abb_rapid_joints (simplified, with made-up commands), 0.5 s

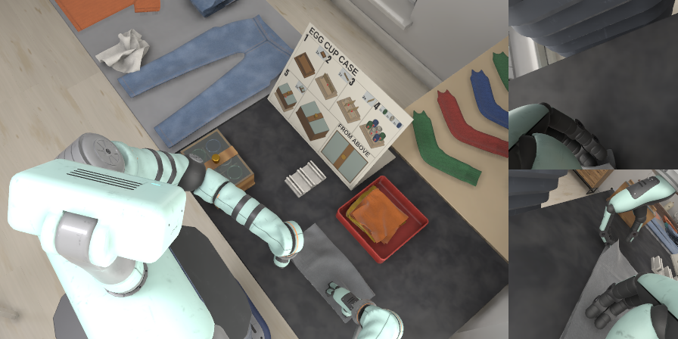R joints 12 28 -18 83 95 -90 -54, 373 -204 15, 0 4 -100, 1 100 4, 49, tips 13 7 105, 18 69 105, 3 69 105. L joints 37 9 -66 85 62 -102 -42, 349 -6 29, 57 30 -77, 61 47 63, 19, tips 13 -23 105, 18 -55 105, 4 -55 105. Torso joints 341. Base. Camera 87 -229 1228, 24 36 -90, 82 -57 0
T_ROB_R: MoveAbsJ [12.5,28.1,-18.1,82.7,94.9,-89.5,-54.2], v10, fine, tool0;
T_ROB_R: g_MoveTo 49.4;
T_ROB_R: Set_thumb [12.6,7.1,104.6];
T_ROB_R: Set_index [17.7,69.2,105.3];
T_ROB_R: Set_middle [3.2,68.9,105.5];
T_ROB_L: MoveAbsJ [36.5,9.5,-65.5,84.8,62.3,-101.9,-42.5], v10, fine, tool0;
T_ROB_L: g_MoveTo 19.2;
T_ROB_L: Set_thumb [12.7,-23.3,104.5];
T_ROB_L: Set_index [17.8,-55.2,105.5];
T_ROB_L: Set_middle [3.6,-55.1,105.4];
Set_torso [341.5];
Set_base [0.0,0.0,0.0];

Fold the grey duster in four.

T_ROB_R: MoveAbsJ [12.7,30.0,-18.3,86.6,96.9,-91.1,-50.3], v50, fine, tool0;
T_ROB_R: g_MoveTo 48.4;
T_ROB_R: Set_thumb [12.5,8.6,104.6];
T_ROB_R: Set_index [17.6,69.6,105.7];
T_ROB_R: Set_middle [3.2,69.1,105.5];
T_ROB_L: MoveAbsJ [35.2,10.2,-66.2,91.7,65.0,-109.0,-35.8], v80, fine, tool0;
T_ROB_L: g_MoveTo 30.9;
T_ROB_L: Set_thumb [12.6,-16.5,104.4];
T_ROB_L: Set_index [17.8,-62.4,105.3];
T_ROB_L: Set_middle [3.6,-62.3,105.3];
Set_base [0.0,0.2,0.0];
